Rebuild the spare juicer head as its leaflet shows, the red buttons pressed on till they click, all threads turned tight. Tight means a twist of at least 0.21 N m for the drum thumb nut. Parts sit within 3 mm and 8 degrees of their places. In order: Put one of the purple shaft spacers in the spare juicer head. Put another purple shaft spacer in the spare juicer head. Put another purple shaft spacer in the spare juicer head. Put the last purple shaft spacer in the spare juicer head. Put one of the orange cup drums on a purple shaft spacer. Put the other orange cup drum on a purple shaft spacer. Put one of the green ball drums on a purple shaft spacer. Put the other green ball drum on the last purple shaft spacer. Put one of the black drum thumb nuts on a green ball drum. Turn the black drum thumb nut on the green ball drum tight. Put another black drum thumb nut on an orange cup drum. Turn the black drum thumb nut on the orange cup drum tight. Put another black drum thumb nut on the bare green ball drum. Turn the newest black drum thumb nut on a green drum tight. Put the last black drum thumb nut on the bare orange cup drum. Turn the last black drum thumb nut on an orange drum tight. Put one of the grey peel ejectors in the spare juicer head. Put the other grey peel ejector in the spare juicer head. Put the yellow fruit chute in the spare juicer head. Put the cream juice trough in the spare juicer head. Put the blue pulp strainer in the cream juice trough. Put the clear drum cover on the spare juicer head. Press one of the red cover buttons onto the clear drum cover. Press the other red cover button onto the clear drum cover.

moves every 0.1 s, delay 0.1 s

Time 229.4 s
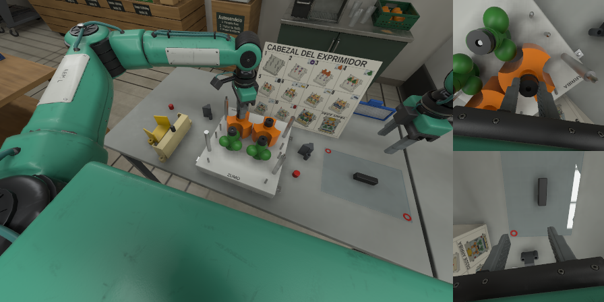C557 R621597319500600500477500403059e658535233 L514604358500600500477499597027e421548352

L499498499500500500500
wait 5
L498497499
hold
hold
hold
L499497499500497500514
L499497499500491500500e500495500
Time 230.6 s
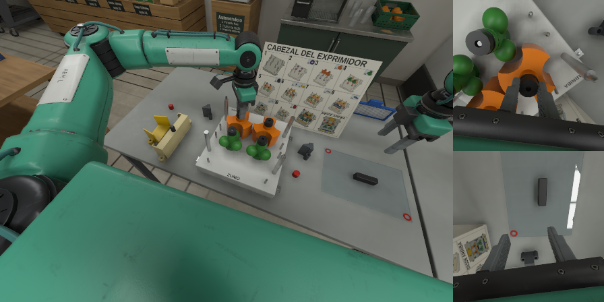C557 R621597319500600500477500403059e658535233 L514604358500600501475499597033e421548352

L498498499499474500500
L498500499499456500500
L499500499500447500500
L500499499500446500500e501496500
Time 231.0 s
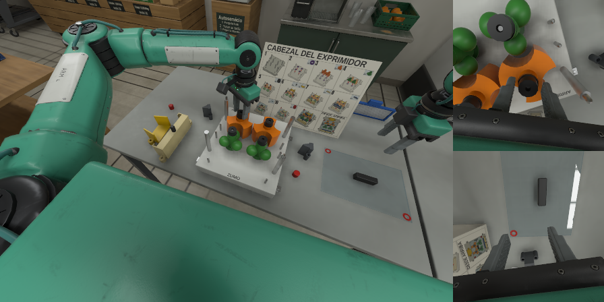C557 R621597319500600500477500403059e658535234 L514603358500600500427500568041e421547352

L499499499500446500500
L499499499500446500500
L499499499500446501500
L499499500500446501500e501495500
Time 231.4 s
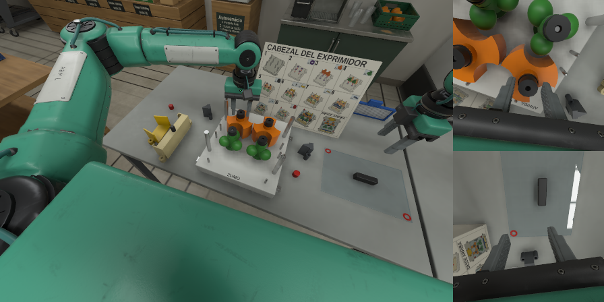C557 R621597319500600500477500403059e658535234 L514603358500600500400500494041e421546352

L499499500500446500500
L499499499500446500500
L499499499500446500500
L499500499500446501500e501495500
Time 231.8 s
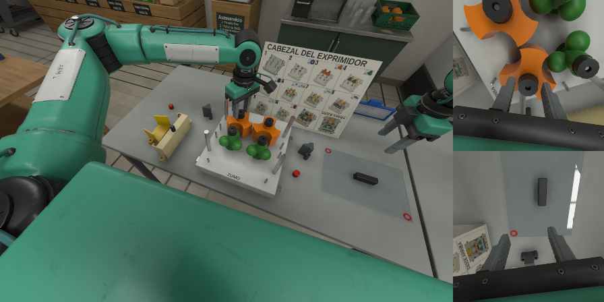C557 R621597319500600500477500403059e658535234 L514603358500600500436500423041e421545352

L499500499500446501500
L499499499500446500500
L499499499500446500500
L499499500500446500500e500495500
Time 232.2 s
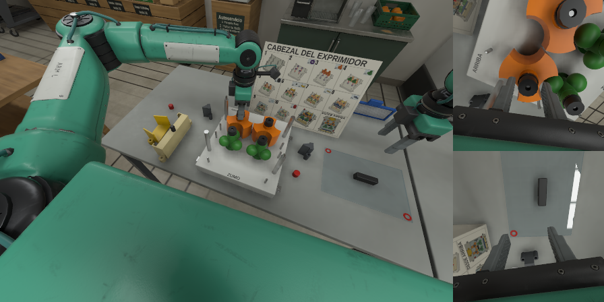C557 R621597319500600500477500403059e658535234 L514603358500600500512500401041e421543352

L499499499500446500500
L499499499500446500500
L499500499500446500500
L499499500500446500500e502496500
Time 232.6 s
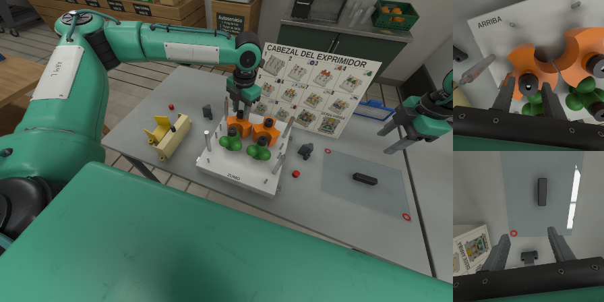C557 R621598319500600500477500403059e658535234 L514604358500600500581500441041e421542352

L499499499500446500500
L499499499500446500500
L499499499500446500500e502497500
L499499499500446500500
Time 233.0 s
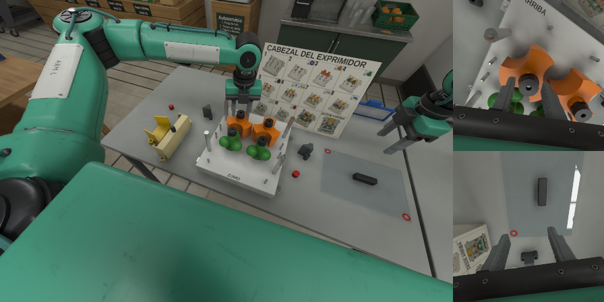C557 R621598319500600500477500403059e658535234 L514604358500600500598500518041e421540352

L499499499500446500500e500494499
L498500499500446500500
L499498500500446500500
L499499500500450500500e502496500
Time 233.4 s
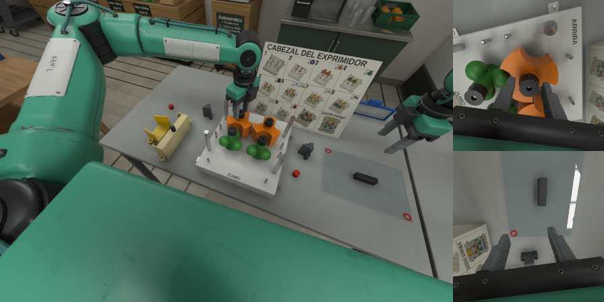C557 R621597319500600500477500403059e658535234 L514603358500600500554500584041e421538351

L499500499500468500500
L499499499
hold
hold
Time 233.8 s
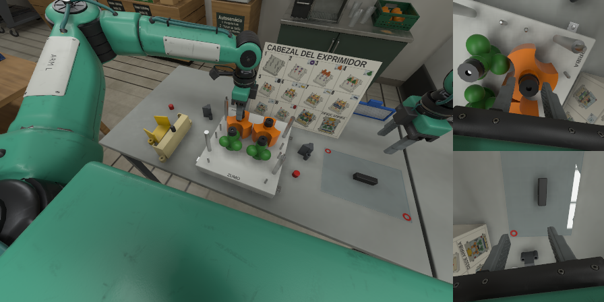C557 R621597319500600500477500403059e658535234 L514603358500600500529500596041e422537351

hold
hold
L499500499
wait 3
L499500499500502500460
L499500499500509500500
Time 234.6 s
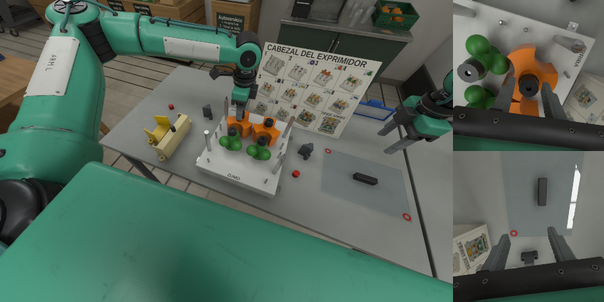C557 R621597319500600500477500403059e658535234 L514604358500600500529500596041e422537351

L499499500500527500500
L499499500500544499500e501505501
L499499499500552499500
L498499499500553499500
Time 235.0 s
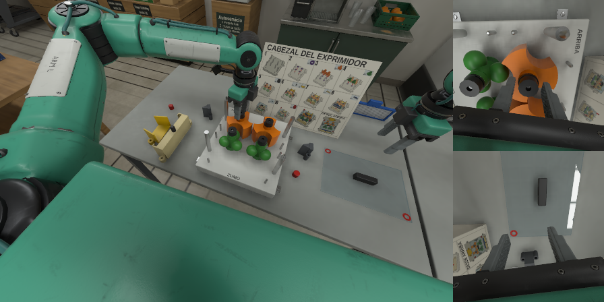C557 R621598319500600500477500403059e658535234 L514604358500600500570500571033e421539351

L498499499500553500500e502505501
L498499499500554500500
L499499499500554499500e502504501
L499499499500553499500
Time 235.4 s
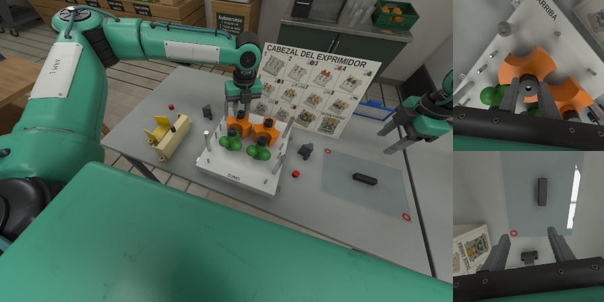C557 R621598319500600500477500403059e658535234 L514604358500600500600500498029e421541352

L499499499500554499500
L498499499500554499500e500503500
L498499499500554499500
L498499499500554499500
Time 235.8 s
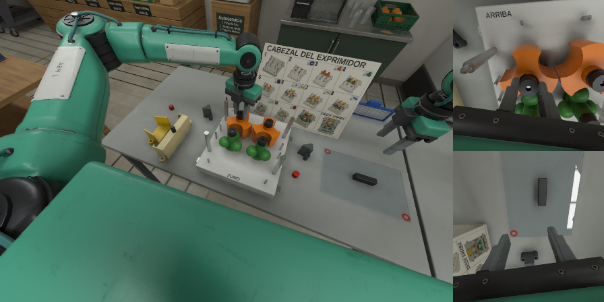C557 R621598319500600500477500403059e658535233 L514604358500600500568500426029e421543352

L498499499500554500500e502505501
L498499499500553500500
L498499499500554500500e500501500
L498499499500554500500
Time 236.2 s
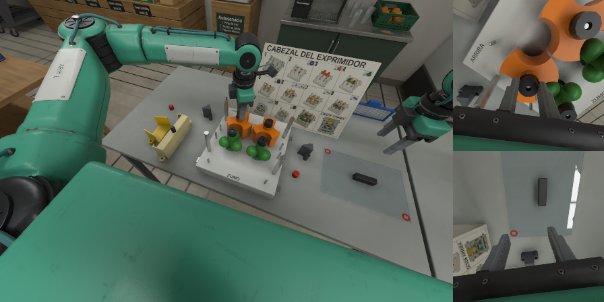C557 R621598319500600500477500403059e658536233 L514604358500600500493500400029e421544352

L498499499500554500500
L498499499500554500500e502504501
L498499499500554500500
L498499499500554500500e500501500
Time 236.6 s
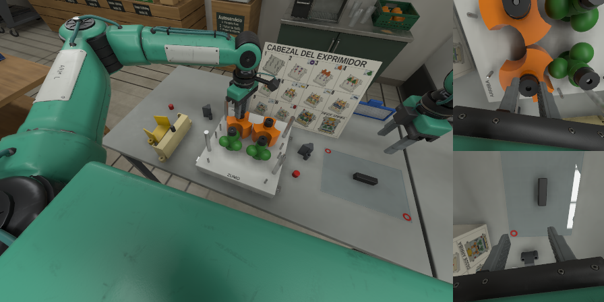C557 R621598319500600500477500403059e658535233 L514604358500600500422500437029e421546352

L498499499500554499500
L498499499500554499500
L498499499500553499500e502504501
L498498499500554499500
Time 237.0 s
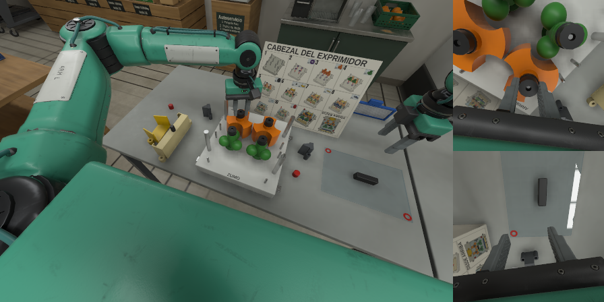C557 R621597319500600500477500403059e658534234 L514604358500600500401500513029e421546352

L499498499500554499500
L499498499500554500500e500501500
L499498499500554500500
L499498499500551500500
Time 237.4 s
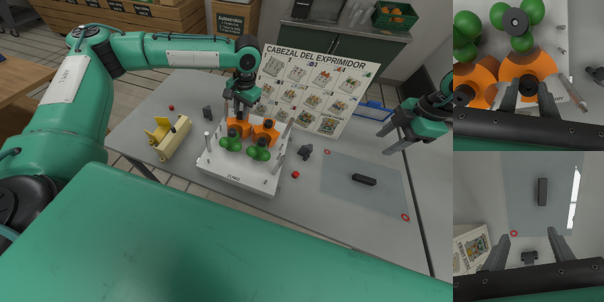C557 R621598319500600500477500403059e658535233 L514604358500600500441500581029e421547352

L498498499500532500500
hold
hold
L499498499500500500500
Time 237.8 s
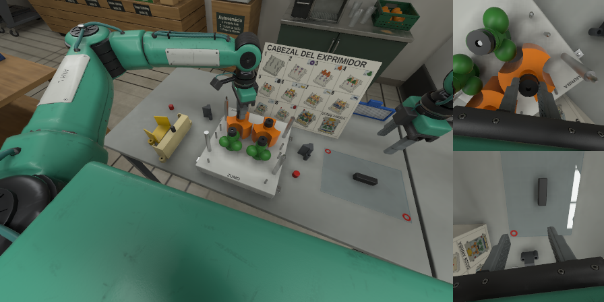C557 R621598319500600500477500403059e658535233 L514604358500600500476499597029e421548352

hold
L499498499500499500512
L499498499500497500500
L498499499500492500500
L498500499500474500500e501498500
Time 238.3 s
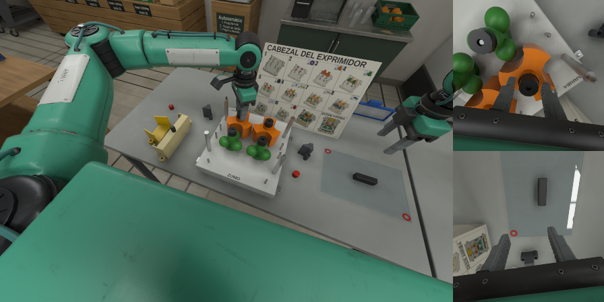C557 R621598319500600500477500403059e658535234 L514604358500600500470499596041e421548352

L499500500500456500500
L500499500500449500500e500496500
L499499499500447500500
L499499499500447500500
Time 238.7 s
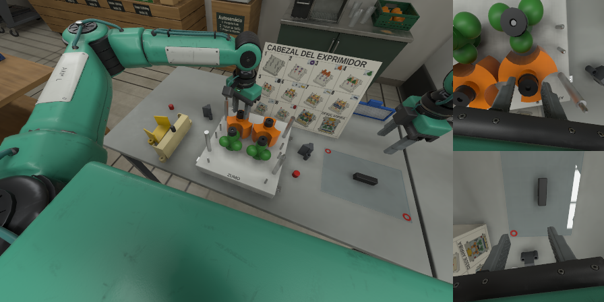C557 R621597319500600500477500403059e658535234 L514604358500600500415500553041e421546352

L499499499500447500500e500498500
L499499499500447500500
L499499499500448500500
L499500499500447500500e500497500
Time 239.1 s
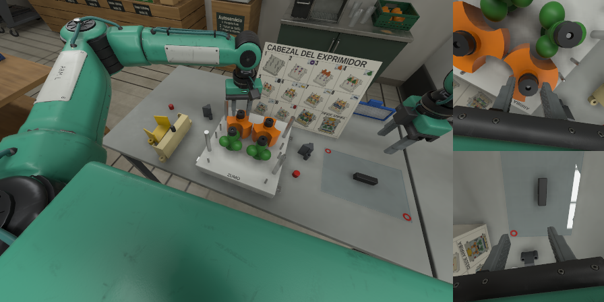C557 R621597319500600500477500403059e658535234 L514604358500600500403500476041e421546352

L499499499500447500500
L499499499500447500500
L499499499500447500500
L499499500500448500500e502496500
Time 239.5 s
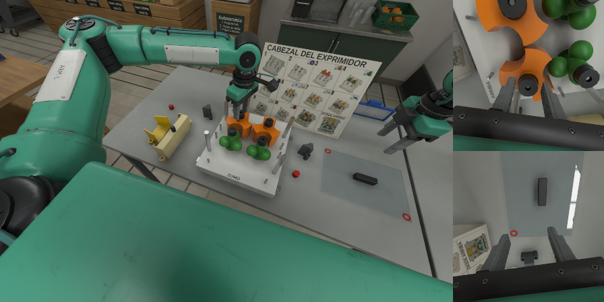C557 R621598319500600500477500403059e658535234 L514604358500600500450500414041e421545352

L499499499500448500500
L499499499500447500500
L499499499499447500500e501497500
L499499500499447500500
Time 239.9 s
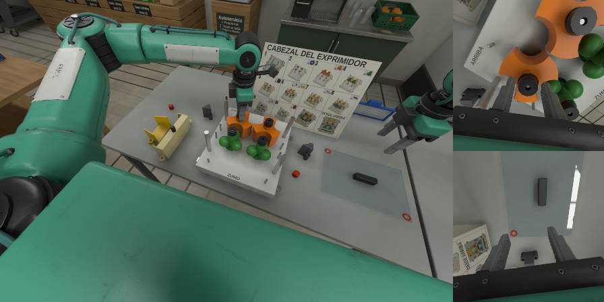C557 R621597319500600500477500403059e658535234 L514604358500600500526500404041e421543352

L499499500500447501500
L498500499500447501500e501497500
L499500499500447500500
L499499499500447500500
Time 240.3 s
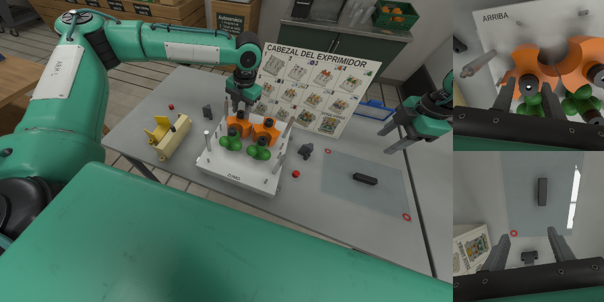C557 R621598319500600500477500403059e658535234 L514604358500600500588500452041e421542352

L499499499500448500500e501497500
L499499499500448500500
L499499499500447500500
L499499500500447500500e502497500
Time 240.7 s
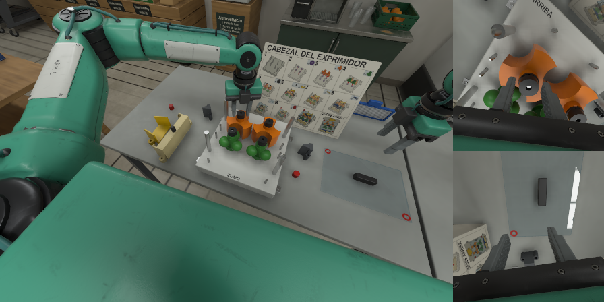C557 R621598319500600500477500403059e658535234 L514604358500600500596500529041e421541352

L499499500500451500500
L499499499500470500500
L498500499500489500500
hold
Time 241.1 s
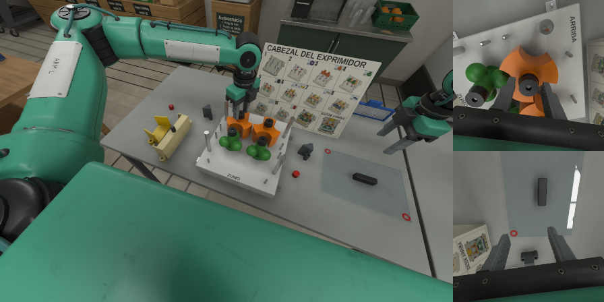C557 R621598319500600500477500403059e658535234 L514604358500600500572500569041e421540351

L499499499
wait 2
L499499499500505500460
L499499499500514500500e501499500
L499499500500531499500
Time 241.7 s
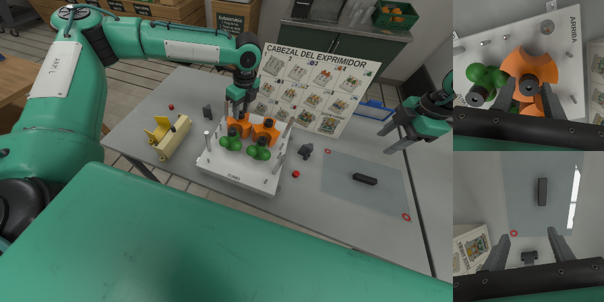C557 R621598319500600500477500403059e658535234 L514604358500600500576500565029e422539351

L498499499500547500500
L498499499501553500500e501505501
L498499499500555499500
L499499499500556499500e502504501
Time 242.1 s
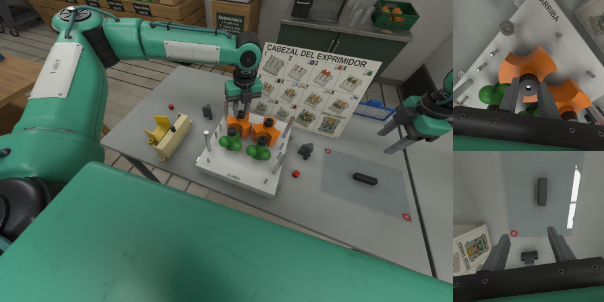C557 R621598319500600500477500403059e658535233 L514604358500600500600500502029e421541352

L499499499500556499500
L499499499500555499500e500502500
L498499499500556499500
L498499499500556500500
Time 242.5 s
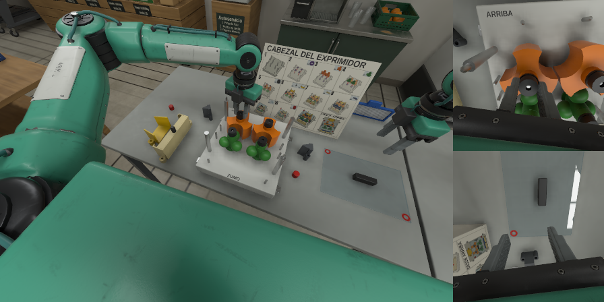C557 R621598319500600500477500403059e658535233 L514604358500600500568500427029e421542352

L498499499500555500500e502505501
L498499499500556499500
L499499499500555499500e502504501
L498499499500555500500
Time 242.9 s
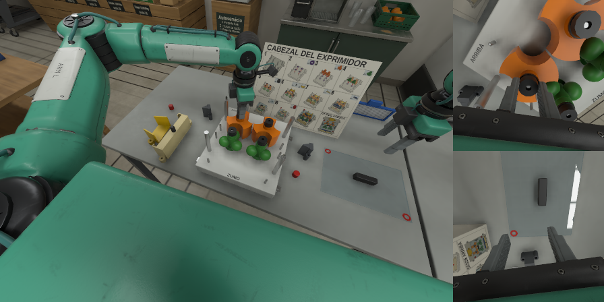C557 R621598319500600500477500403059e658535234 L514604358500600500491500400029e421544352

L498499499500552500500
L498499499500532500500e501501500
L498499499500511500500
L498499499500502500500
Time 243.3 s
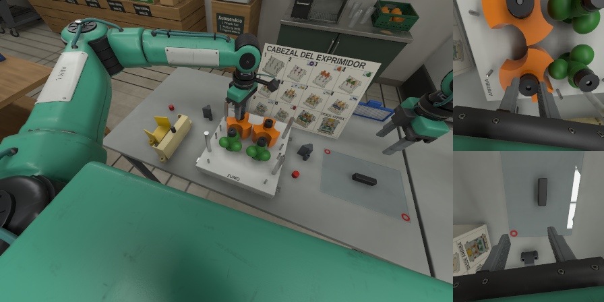C557 R621598319500600500477500403059e658535234 L514604358500600500437500423028e421545352

hold
L498499499500502500500
L498499499500515500500
L498499499500529500500
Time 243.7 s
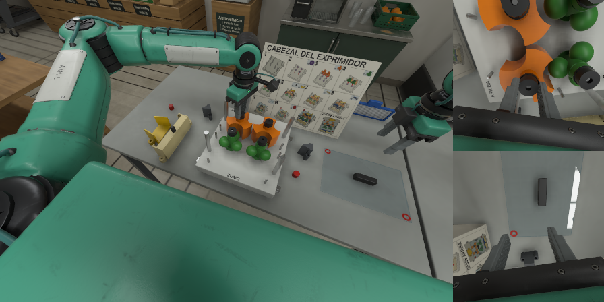C557 R621598319500600500477500403059e658535233 L514604358500600500433500426028e421545352

L498499499500535500500
L498499499500536500500e500500500
L498499499500536500500
L498499499500536500500
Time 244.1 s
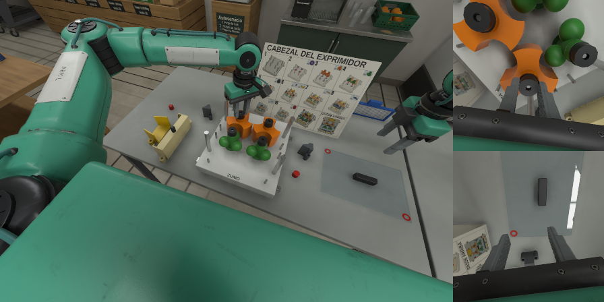C557 R621597319500600500477500403059e658535233 L514604358500600500405500469028e421545352

L498499499500536500500
L498499499500536500500e500500500
L498499499500537499500
L498499499500535499500
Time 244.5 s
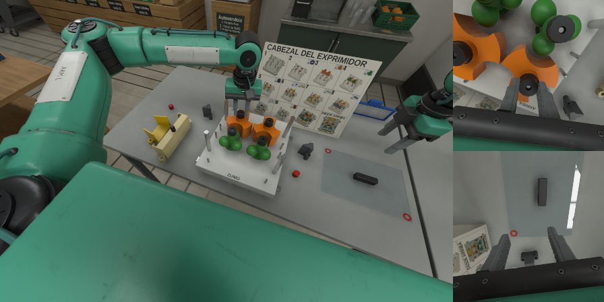C557 R621597319500600500477500403059e658535233 L514603358500600500403500522027e421545352

L498499499500523500500
hold
hold
hold
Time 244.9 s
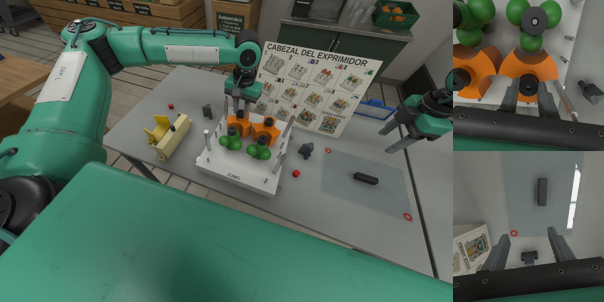C557 R621597319500600500477500403059e658535233 L514603358500600500411500546027e421546352

R492502502 L499499499500502500514
R484507505
R475513509e495497523
R469517512e493498529 L498498500
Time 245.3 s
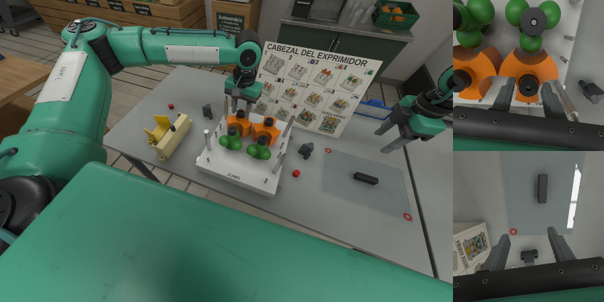C557 R617599321500600500477500403059e657534239 L514603358500600500412500548041e421546352

R464520514e490498534 L498491500500499500500
R461522515e488502537 L497483502500495500500
R460520515 L492478507501485500500
R460521514 L486480512500475500500
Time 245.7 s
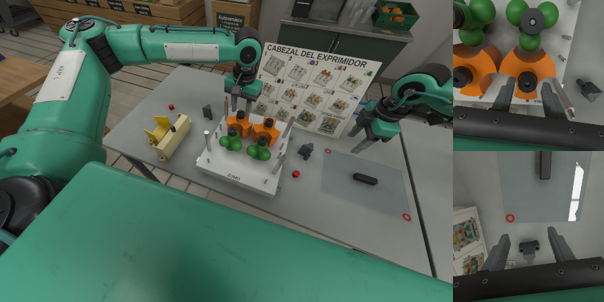C557 R601609327500600499477499403059e652536254 L513599359500600500409500542041e420544351

R463520514 L483486515500470500500
R466518513501500500500 L482492516500467500500
R474514510 L482497516500466500500e487498496
R482509506 L482500517500466500506e488497496
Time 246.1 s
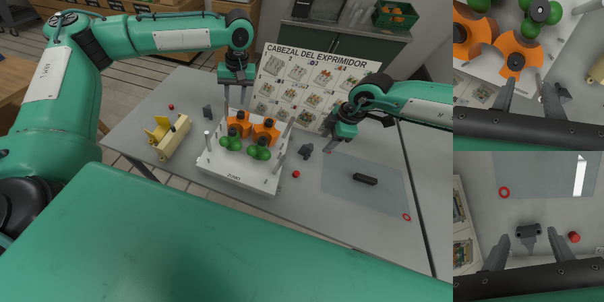C557 R586618333500600500477500403059e646539267 L506594365500600500400500497041e413542349

R491504502 L483501516500467500500
R497501500 L483503516501467500507
L482505516501466500500
R500499499 L482507516500466500505e492502497
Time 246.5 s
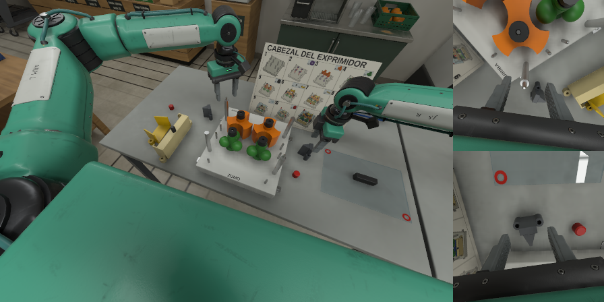C557 R583620335500600500477500403059e645539269 L499596373501600500414501448053e408543347

L483509516500466500500
L482509517500466500500
L482511516500467501500
L483514516500467501500
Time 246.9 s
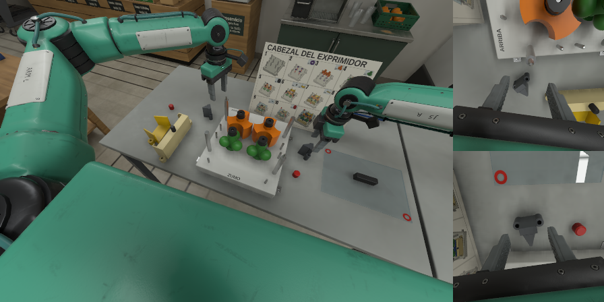C557 R583620335500600500477500403059e645539269 L491599381501600500451501413058e403544346

L483518516500466500500e494506498
L483521516501467500500e494507498
L483526515501469500500e496511499
L486531513500473500500e499512500
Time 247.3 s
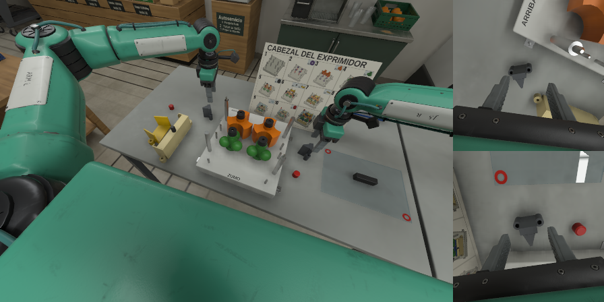C557 R583620335500600500477500403059e645539269 L484609388500600501499501400058e400548345

Re498497502 L491527508500483500500e502512500
L496520503500492500500
L499510500
hold
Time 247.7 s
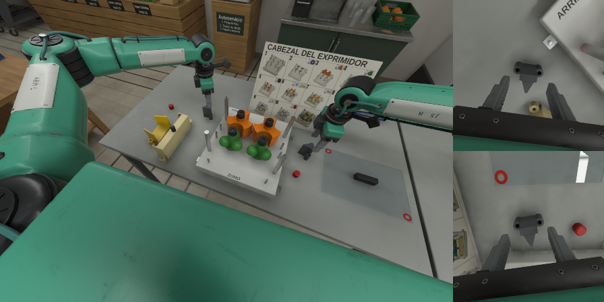C557 R583619335500600500477500403059e644538269 L480619392500600500522500402058e400551345

L500499498
hold
hold
hold
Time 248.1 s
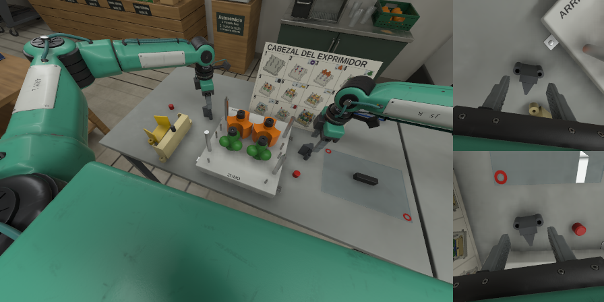C557 R583620335500600500477500403059e644538269 L480619391500600500522500402058e400551345

L501499499
hold
L501499499
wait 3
R500509499500501499500
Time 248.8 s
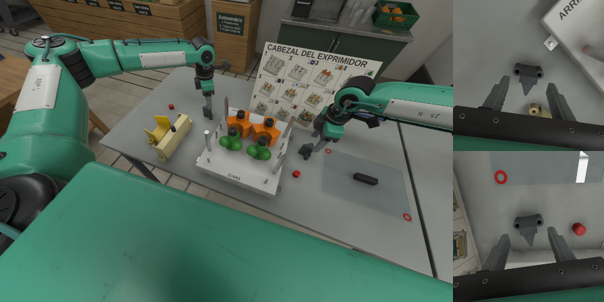C557 R583620335500600500477500403059e644538269 L480619391500600500522500402058e400551345

R500518499e497507508
R500520499e497506507
R500516499e498507505
R500510499
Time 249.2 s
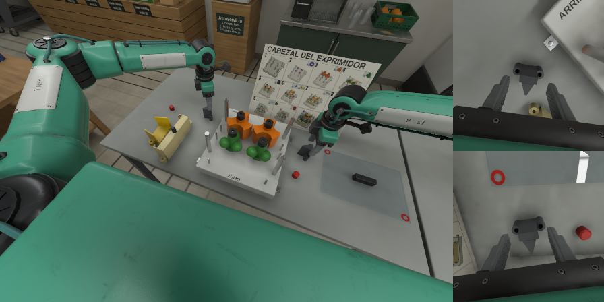C557 R583628334501600500476500403059e644542271 L480621391500600500521500402058e400552345

hold
hold
R500499499500500500460
R500499499500500500460
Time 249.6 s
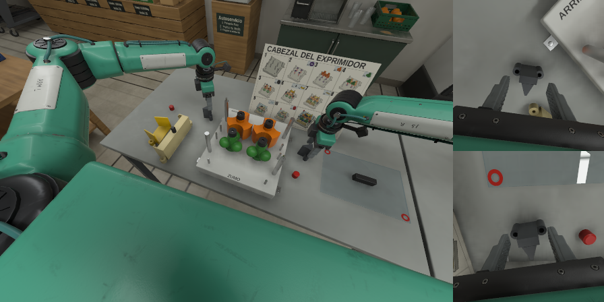C557 R583630335500600500476500403059e644542271 L480621391500600500521500402058e400552345

R500500499500500500460
R500500499500500500468
hold
hold
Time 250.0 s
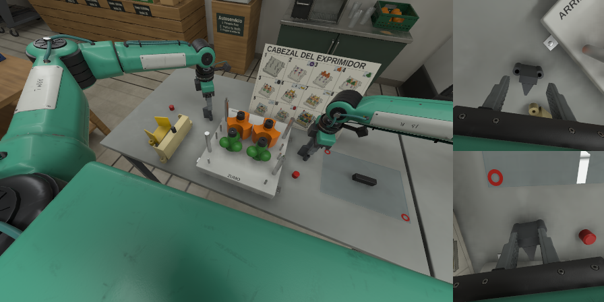C557 R583630335500600500476500403030e644543271 L480621392500600500522500402058e400552345

R500491499
R498482499
R492472498500501500500
R485465496500502500500
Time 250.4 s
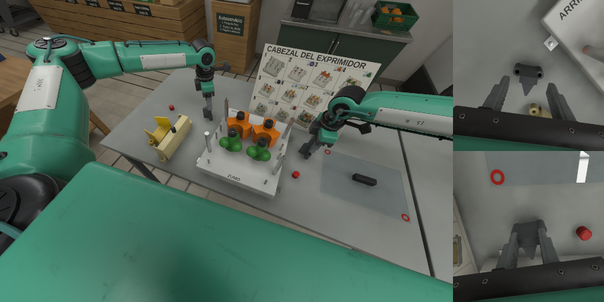C557 R581623334500600500475500403030e643540271 L480621391500600500521500402058e400552345

R477462495500503500500
R472463494500504500500e489479509
R468465493500504500500e486479512
R465467493500504500500e484481514
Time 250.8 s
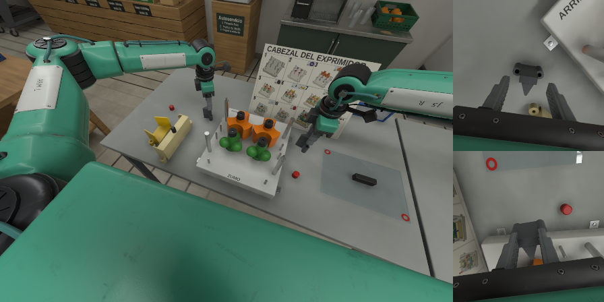C557 R570608332501600500470500405030e639531274 L480621391500600500522500402058e400552345

R463471493500505501500e481483516
R462478493500505501500
R468495493500504500500
R477512494500503500500
